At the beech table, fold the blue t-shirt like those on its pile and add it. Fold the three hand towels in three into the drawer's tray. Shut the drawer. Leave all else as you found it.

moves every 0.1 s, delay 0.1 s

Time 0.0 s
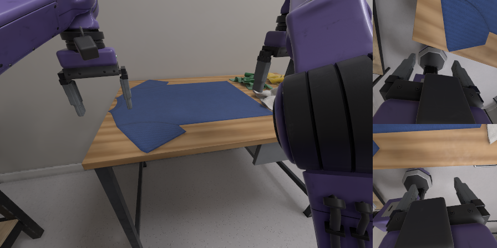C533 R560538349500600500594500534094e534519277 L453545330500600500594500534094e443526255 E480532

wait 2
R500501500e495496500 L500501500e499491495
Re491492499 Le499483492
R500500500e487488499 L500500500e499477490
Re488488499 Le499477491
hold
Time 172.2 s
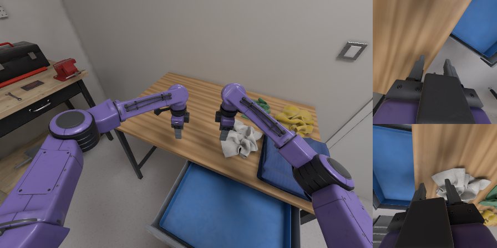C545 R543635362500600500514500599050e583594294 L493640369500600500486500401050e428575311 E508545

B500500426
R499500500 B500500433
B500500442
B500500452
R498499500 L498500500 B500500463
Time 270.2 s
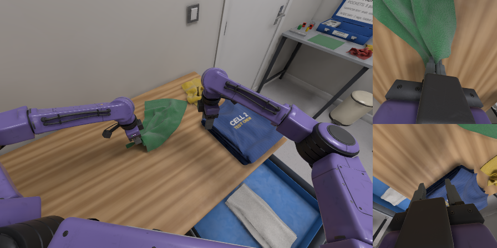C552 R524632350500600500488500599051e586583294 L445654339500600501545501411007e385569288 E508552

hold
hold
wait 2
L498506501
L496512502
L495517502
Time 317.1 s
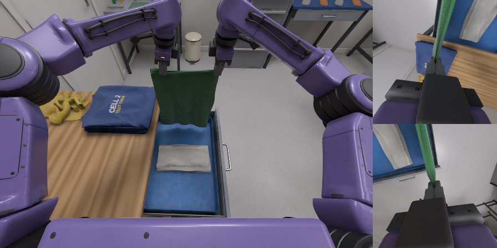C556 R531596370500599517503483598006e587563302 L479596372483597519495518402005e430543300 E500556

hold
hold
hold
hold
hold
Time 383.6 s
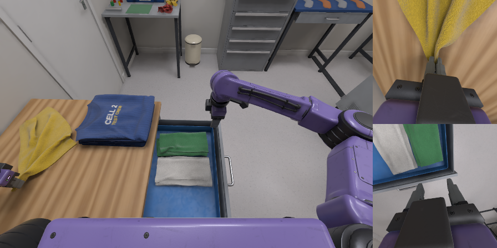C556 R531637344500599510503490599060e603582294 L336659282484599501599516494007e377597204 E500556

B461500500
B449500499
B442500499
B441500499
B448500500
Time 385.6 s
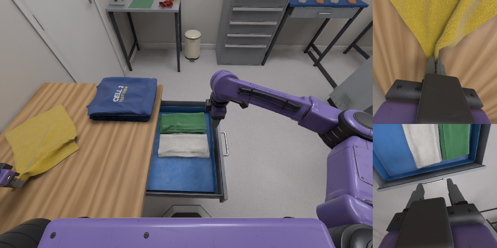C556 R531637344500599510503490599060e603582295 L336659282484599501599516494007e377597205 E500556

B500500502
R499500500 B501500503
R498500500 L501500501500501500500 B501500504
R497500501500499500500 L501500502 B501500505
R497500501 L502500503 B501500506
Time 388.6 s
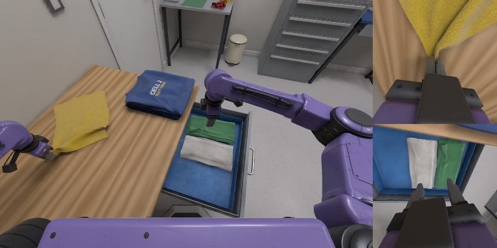C556 R526637345500599510499490599060e599582296 L355659311484599504595516472007e368587227 E500556

R499500500500499500500 L519500523500506499500 B504500524
L520500523500506499500 B504500525
R499500500 L521499524500506500500 B504500526
R499500500 L521499523500506500500 B504500526
L522499523500506500500 B505500525
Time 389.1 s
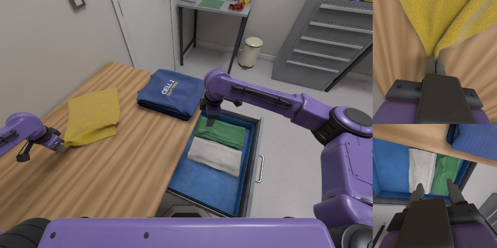C556 R526637345500599510499490599060e599582296 L362659320485599506592516464007e367581236 E500556

R499500500 L523500523500506500500 B505500526
L524500524500506500500 B505500527
R499500501 L525500524501506500500 B504500527
L525499523501506499500 B504500527
L526499522501507499500e508481531 B504500527
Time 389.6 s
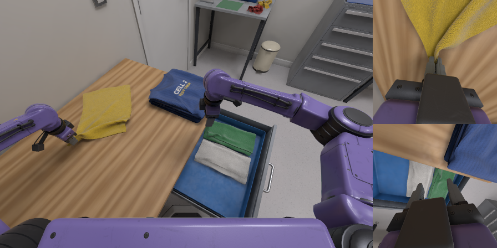C556 R525637345500599510499490599060e599582296 L372659330485599507589516457007e368574249 E500556

L527499522500507499500e509482531 B505500527
L527499523500507500500 B505500527
L528500523500506500500 B505500528
R499500500 L529500522500506500500 B504500528
L529500520500507500500 B505500528
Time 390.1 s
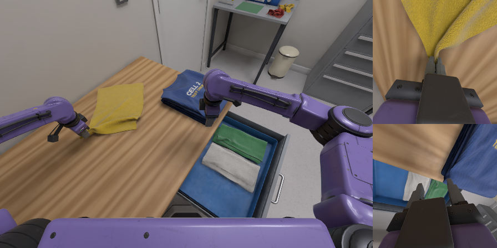C556 R525637346500599510499490599060e598582296 L383659339486599508584516449007e372568261 E500556

L529500520500507500500 B505500527
R500500500 L530500520500507500500 B505500527
L531500521500507500500 B504500527
L531499519501507500500 B504500527
L531499518501506499500 B505500527
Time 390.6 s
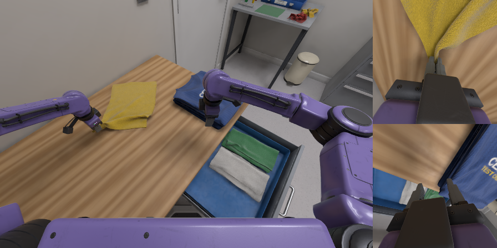C556 R525637346500599510499490599060e598582296 L395659347487599509579516441007e378564272 E500556

L531499517501506499500 B505500527
L531500517500506499500 B505500527
L531500517500507500500 B504500527
L531499516500507500500 B504500527
R501500499 L532500515500507500500 B504500526
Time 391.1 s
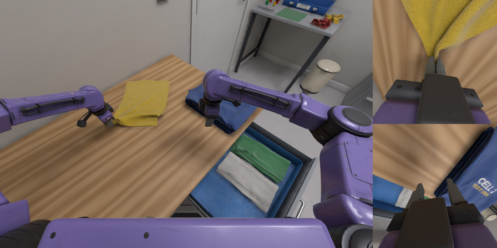C556 R525637346500599510499490599060e598582296 L407659354488599511573516434007e385562281 E500556

L532500514500506500500 B505500525
R502500500 L533500514500506500500e518502518 B505500525
L532500514500506500500 B504500525
L531500512500506500500 B504500525
L530499511500506500500 B504500524
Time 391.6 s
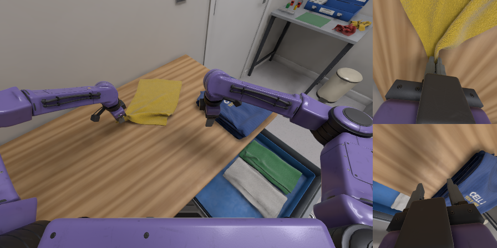C556 R526637345500599510499490599060e598582296 L420659359489599511567516428007e392562289 E500556

R501499499 L530499510500506500500 B504500524
L531500510500506499500 B504500523
R502500499 L531500510501506499500 B504500523
L530500510501506500500 B504500522
R502500499500501500500 L529500508500506500500e517505512 B503500522
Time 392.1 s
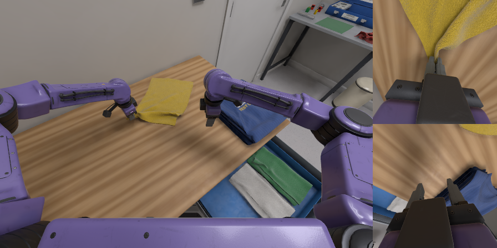C556 R526637345500599510499490599060e599582296 L432659364490599512561516422007e400562295 E500556

L528499508500506500500 B503500521
R502500500 L528499507500505500500 B503500520
R502500500 L528500507500505500500 B504500519
R502500500 L527500506500505500500 B504500519
R502500500 L526500506500505500500 B503500519
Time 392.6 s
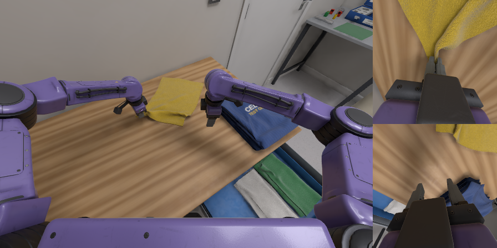C556 R527637345500599510499490599060e599582297 L442659367491599513555516418007e406563299 E500556

R501500499 L525499505501505499500 B503500518
R501499498 L524500504501505499500 B503500517
R502499499500501500500 L524500504500504499500e513505506 B503500516
R502500500 L523500504500504500500e514506507 B502500515
R503500500 L523500503500504500500 B502500514
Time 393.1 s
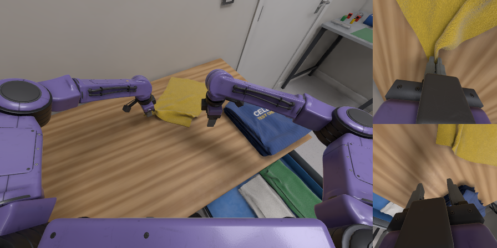C556 R527637345500599510500490599060e600582296 L453659369492599514549516414007e413564302 E500556

L521499503500504500500 B503500514
R502500499 L520500502500504500500 B503500513
R502500499 L519500502500504500500 B502500512
R502500500500501500500 L517500502 B501500511
R503500499 L517499502500503500500 B502500511
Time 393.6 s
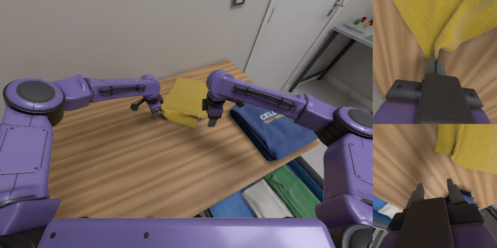C556 R528637345500599510500490599060e600582296 L462659370493599514544516412007e419566304 E500556

Re501504499 L516499501500503500500 B502500510
R502500499 L515500502500503500500 B502500509
R503500500 L513501502500503500500 B501500507
R503499499 L512500501 B501500507
R503499499500501500500 L511500500500502500500 B501500506
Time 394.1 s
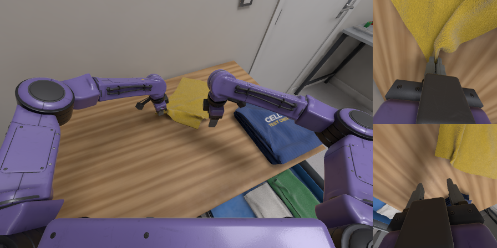C556 R529637345500599510501490599060e601582296 L467659371493599514541516410007e423567305 E500556

L510499501 B501500505
R502500500 L509500501500502500500 B501500504
R502500500 L508500501 B500500503
R503500499 L506500500 B500500502
L505499500500501500500 B500500501
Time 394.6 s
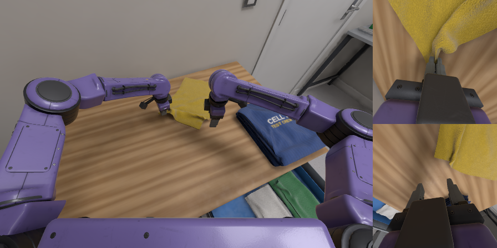C556 R530637345500599510502490599060e602582295 L472659371494599514539516409007e426567306 E500556

R503500499500501500500 L504499500
R502500500 L504500501500501500500
R503500500 L503501501
hold
hold
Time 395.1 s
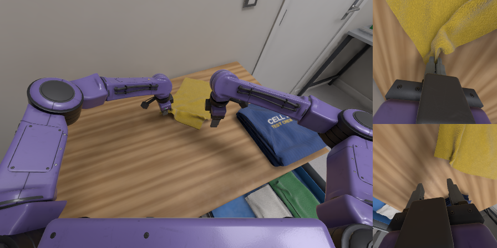C556 R531637344500599510503490599060e602582295 L473659371494599514538516409007e427567306 E500556

hold
hold
R498502501500501500500 L500500500500502500500
R496505503500502500497 L499500501500504500500
R493508504500504500500 L499500501500507500500
R491511506500505500500 L498500502500509500500
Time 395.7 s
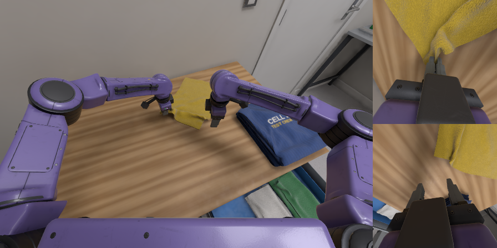C556 R531637345500599510503490599059e602582295 L473659371494599515537516409007e427568306 E500556

R488513507500506500500 L498500502500511500500
R486515508500507500496 L497500502500512500500
R485516509500507500500 L497500502500513500500
R485516509500508500500 L497501502500514500500
R485517509500507500500e482510507 L497501503500514500500
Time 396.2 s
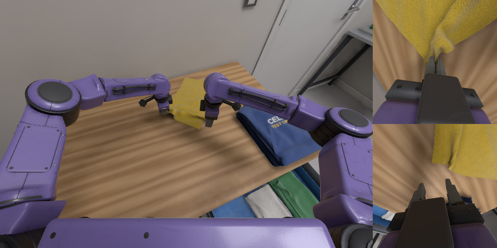C556 R527642347501600510511490599053e597584298 L472659372496599515525516404007e425568306 E500556

R485517509500508500496 L498501503500514500500
R485517509500508501500 L498500503500514500500
R485516509500508501500 L498500502500514500500
R485517509500508500500 L497500502500514500500
R486516509500507500496 L497500502500514499500e491507498
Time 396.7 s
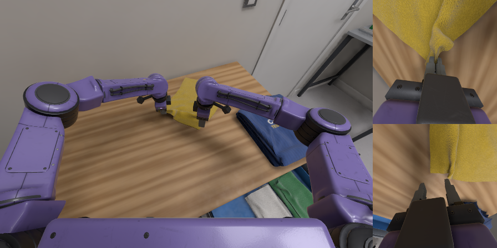C556 R520650351502600509523491597049e589587301 L471659373499599516504516401007e424570306 E500556

R486515508500507500500 L498500502500513499500
R488513507500506500500 L498500502500512500500
R490511506500505500500 L498501502500510500500
R493509505500504500500 L499500501500508500500
hold
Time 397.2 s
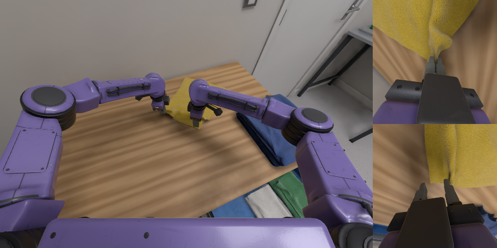C556 R516655354503600508531491595045e582589303 L471659374502599515488516402007e421572305 E500556

hold
L500500500
R499500500
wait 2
R500503500500501500500
R500506500
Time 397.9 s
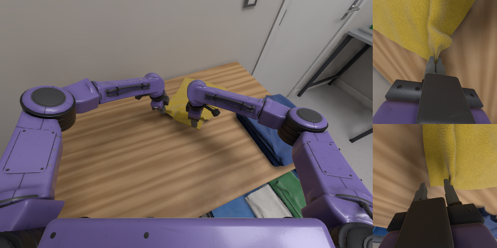C556 R514657355503600508534491594045e580590303 L470659374503599515483516403007e421572305 E500556

R501510500500502500500e499508498
R501513500500503500500
R501514501
R500515501500503500503
R500516501500503500500
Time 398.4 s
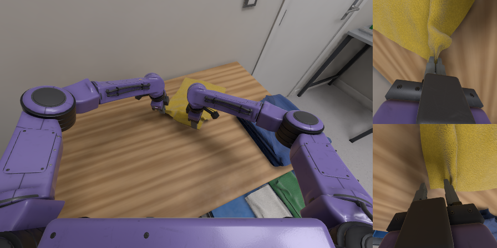C556 R514661356504600508536491593045e579593303 L470660374503599515483516403007e421572305 E500556

R501515501500503500500
R501513501501503500500
R500511500
R500507500
hold
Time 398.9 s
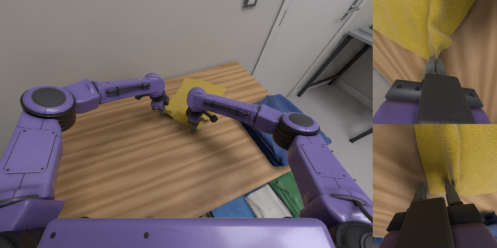C556 R514667356504600508540491591048e578595303 L470660374503599515483516403007e421572305 E500556

hold
hold
R501502501501500500494
R501502503502500500489
R502502504502500499500
R502502505503500499493
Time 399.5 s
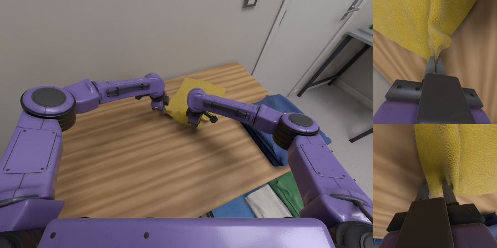C556 R514667356504600509540491591037e578595303 L470660375503599515483516403007e421572306 E500556

R503502506503500498500
R502502506503500499494
R503502506503500498500e500503499
R502502505503500499494
R502502505503500499500
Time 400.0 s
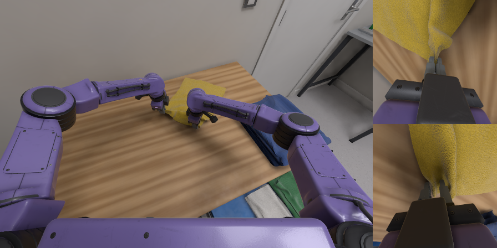C556 R515667358505599511540487591025e578595303 L470660375503599515483516403007e421572306 E500556

R502501505502500500495
R502501506
R502501505500500500495
R502501505
R501501504
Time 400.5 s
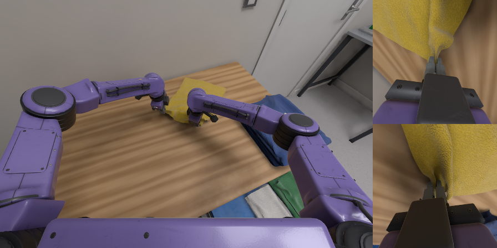C556 R516667359506599514540485590010e578595303 L470660374503599515483516403007e421572306 E500556

hold
hold
hold
R501501500500500500496
hold
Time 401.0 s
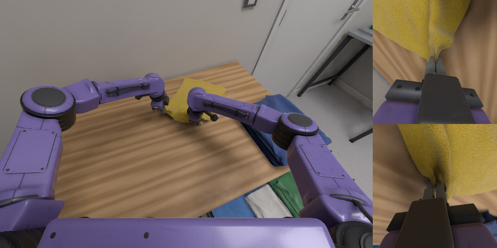C556 R516667360506599514540485590010e577595303 L470659374503599515483516403007e421572306 E500556

R501501500
hold
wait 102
R501499500 L499499500
R501495500500499500500 L499497500500501500500
R501491499500498500500 L498494499500502500500
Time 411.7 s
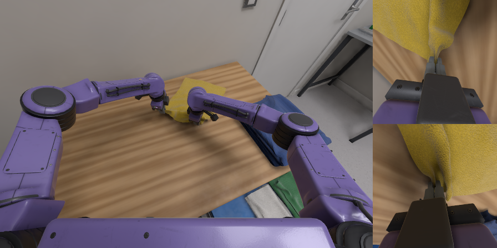C556 R516667361506599514540485590006e578595303 L470659374503599515483516403007e421572306 E500556

R501487498500497500500 L498492499
R501484498500497500490 L497490498500502500500
R502480498500496500500e507494500 L496489497500502500500
R502478497500496500500 L496486497500503500500
R503475497500495500500 L496484497500503500500
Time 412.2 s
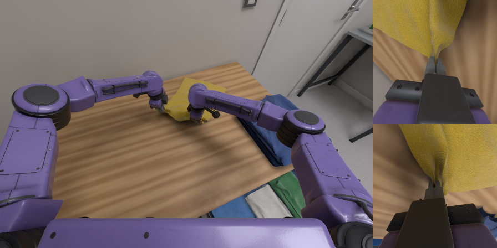C556 R516662360506599515537484592004e580592303 L469656374503599515481516403007e419570305 E500556

R502472497500495500500 L497480496500503500500
R503469497500494500500 L496478496500503500500
R504465496500494500500e510485500 L497474495500504500500e490488495
R504462495500493500500e511485499 L498471495e490488494
R505459495500494500500e511483499 L499467494e490486494
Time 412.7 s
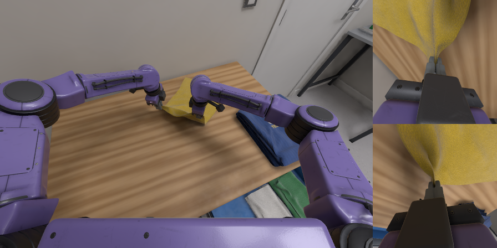C556 R518649358504599515529484594004e584587303 L468647372504599515476516404007e415565303 E500556

R506457495500494499500e510481499 L501464494500500500500
R507454495500495499500e511478498 L501460492501498500500
R508452494500495499500e512477497 L502456491501497500500
R509450494501496500500e512476497 L503452489501496500500
R509449494501496500500e511475496 L504449487e496482494
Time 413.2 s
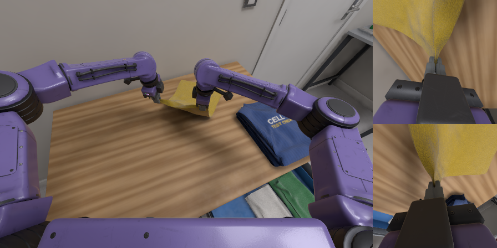C556 R520633357504599516523484596004e588579302 L468634370504599517477517404007e411558300 E500556

R510449494501496499500e510474496 L505447486500497500500e496472488
R510448494501496499500e508473495 L506446485501497500500e496471487
R509448493501496499500e507474495 L505445485501496500500e498468486
R509450493501496500500 L505447484501496500500
R507452492500496500500 L505449484500496500500
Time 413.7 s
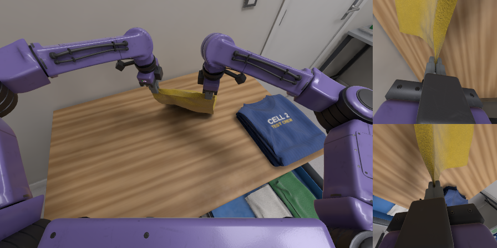C556 R524610354503598518517481597004e593569300 L470611364503598518483519403007e409547295 E500556

R506454492500496500500 L505452485500496500500
R505456491500496499500e503478494 L504455485500496500500
R505457491501496499500 L504458485
R504459491 L503459485500497500500
R503459491500497500500 L503459485500497500500e500484488
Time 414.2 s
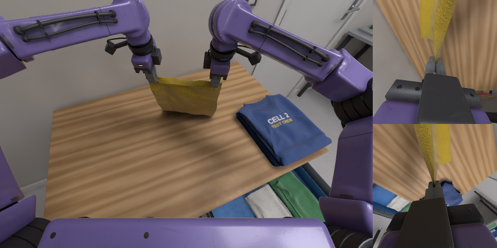C556 R527592351502598519512481597004e595559298 L471592358502598519487519403007e409537290 E500556

R503460490500497500500 L503460485501497500500
R503461490500496500500 L502461484501497500500
R504462490e499480493 L502462484500497500500
R503462489500496500500e498481493 L502462483500497500500
R503463489e498481492 L502463483500497500500
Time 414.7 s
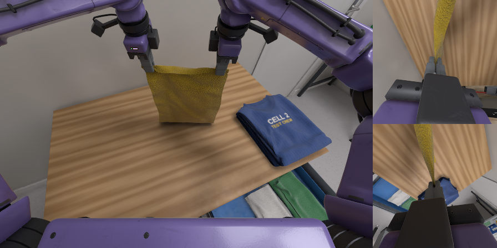C556 R528576347501598519509480598004e595550295 L472576351502598520491520402007e410530285 E500556

R502464489501496499500e497480492 L502464483500497500500
R502466489e497481492 L501466483500497500500
R501468489501497499500 L501468484500497500500
R502471490500497500500 L501471485500497500500
R501474491500497500500 L501474486
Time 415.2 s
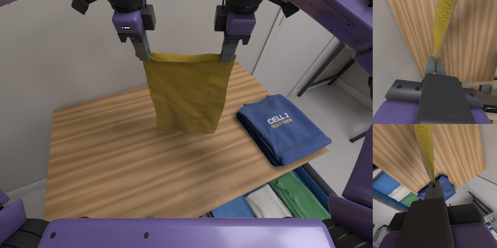C556 R529562343501598521505479598004e594542292 L473562345501598520495520402007e411524279 E500556

R501478492500497500500 L501477487500498500500
R500480492 L501480489500498500500
R500482493500498500500 L500483490500498500500
R500484493500498500500 L500485491500498500500
R500487494 L500487492500498500500
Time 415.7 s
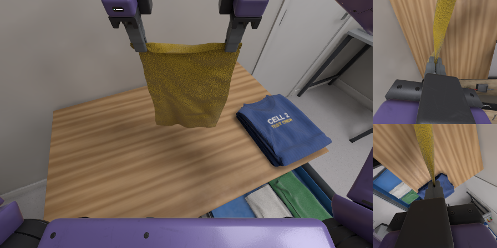C556 R529554339500598520502480598004e593537288 L473554340501598520498520402007e412520275 E500556

R500490495 L500489493
R500493497
R500497498500499500500
hold
L500499500
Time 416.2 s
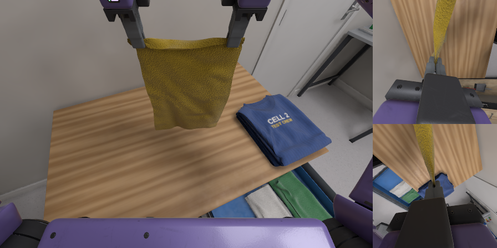C556 R529550338500598520501480598004e592534287 L473550338500598521499521402007e413518273 E500556

hold
hold
R500499500
hold
hold
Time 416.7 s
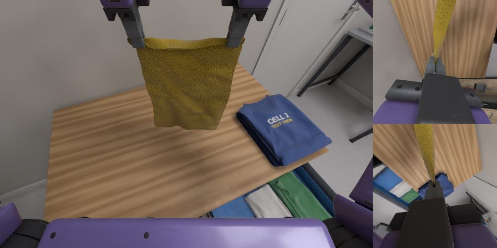C556 R529550338500598520500480598004e592534287 L473550338500598521499521402007e413518272 E500556

hold
hold
hold
hold
hold
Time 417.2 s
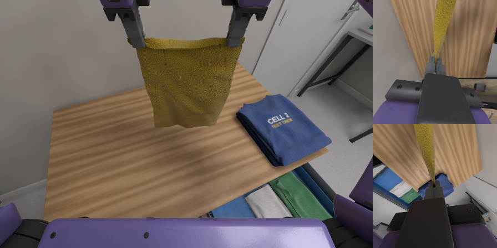C556 R529550338500598520500480598004e592534287 L473550338500598520499520402007e413518272 E500556

hold
hold
hold
hold
hold
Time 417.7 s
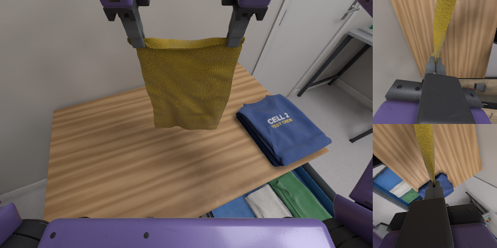C556 R529550338500598520500480598004e592534287 L473550338500598520499520402007e413518272 E500556

hold
hold
hold
B499500498
B497500492
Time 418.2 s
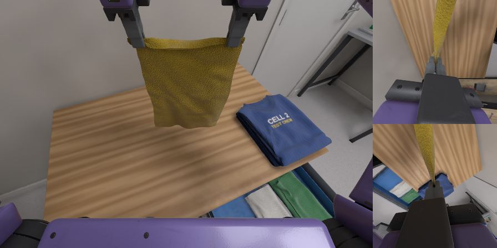C556 R529550338500598520500480598004e592534287 L473550338500598520499520402007e413518272 E500556

B493500483
L500500499501499500500 B489500473
R502499498 L502499498 B486500464
R502499497 B482501455
L502499499500500500500 B479501446
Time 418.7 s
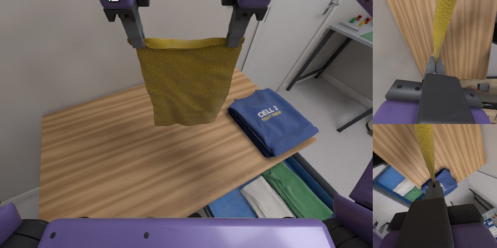C556 R529550338500598520500480598004e591534289 L473550338500598521500521402007e412518272 E500556

R502500499 B476501439
B474502433
R501500499500501500500 B471502426
B469502422
L501499498 B467502419
